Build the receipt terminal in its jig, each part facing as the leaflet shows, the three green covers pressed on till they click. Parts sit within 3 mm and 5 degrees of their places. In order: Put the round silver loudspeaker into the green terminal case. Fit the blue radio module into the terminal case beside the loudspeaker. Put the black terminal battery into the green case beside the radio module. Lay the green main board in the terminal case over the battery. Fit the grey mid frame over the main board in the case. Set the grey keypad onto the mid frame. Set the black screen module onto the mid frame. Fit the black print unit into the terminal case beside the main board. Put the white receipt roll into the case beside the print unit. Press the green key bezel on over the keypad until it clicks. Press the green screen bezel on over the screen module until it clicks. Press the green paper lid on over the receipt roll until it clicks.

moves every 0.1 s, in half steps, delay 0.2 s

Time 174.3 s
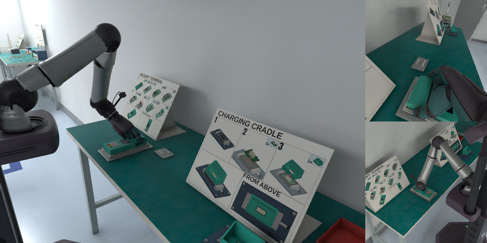C522 R443629534540586531561500421054t517501624i516594625m507545562r490543556l478541551e430514497

Rt499498500i499501500m500499506r500499504l500499503
Rm500500507r500497504l501498507
Rm500500506r500499506
R499496498m500500506r500500504l500500503
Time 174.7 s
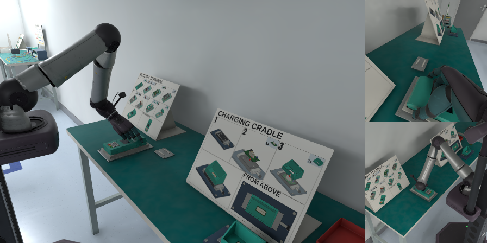C522 R443629534540586531561500421060t516496624i516597625m507544565r490542558l478540552e430514497

R502496499496500507500r500500504l500500502
R504494501488500516500l500500502
R507494502483500523500r500500502
R507494502481500524500t499504500i500496500
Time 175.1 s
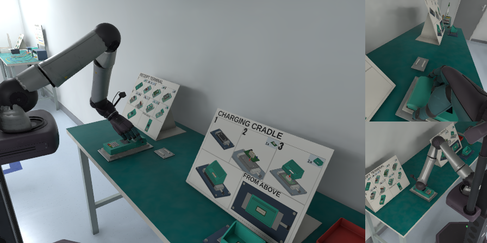C522 R443629534539587530561500421060t516496624i515598625m507544573r490541564l478539558e430514496

R504498501486500518500t499505500i500495500r500500501
Rt500505500i500495500
Rt500504500i500495500
Rt500502500i500501500
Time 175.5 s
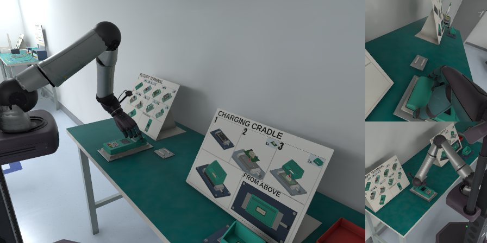C522 R443629534527594521561500421055t515499625i515594625m507544574r490541566l479539559e431513493

Rt500507501i500493501r500500499
Rt501515501i501484501m500500497r500500497l500500497
Rt501523500i502475500l501500497
Rm500500497r500500497
R499498496501500498500m500500497r500500497l501501498
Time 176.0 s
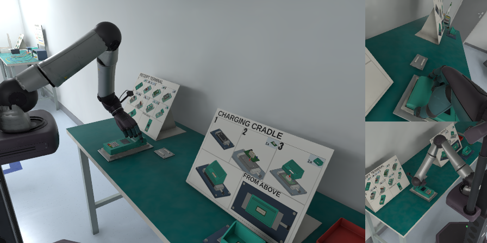C522 R443629534526594520561500421051t515502625i515592626m507544572r490540564l478539558e431513493

R499496496503500497500m500500497r500500497l501500498
R497494497508500492500i500478499m500500497r500500497l500500498
R497492495512500484500m500500497r500500497l500500498
R495492495515500479500
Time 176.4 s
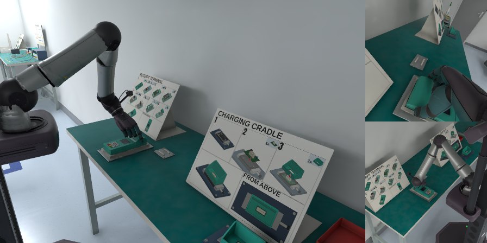C522 R443629534527594521561500421050t515502625i516591626m507544569r490540561l479540555e431513493

R494492493515500479500m500500497r500501498l500501498
R495492495512500484500
hold
Ri502478500m500501498r499501499l500501499
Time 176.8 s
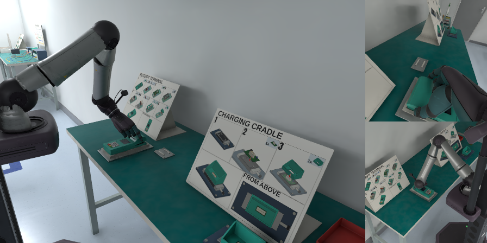C522 R443627534537588529561500421051t515502625i514591625m507544565r490541558l479540552e429512495

hold
hold
R499500498499500502500r500501499
R502502499496500507500
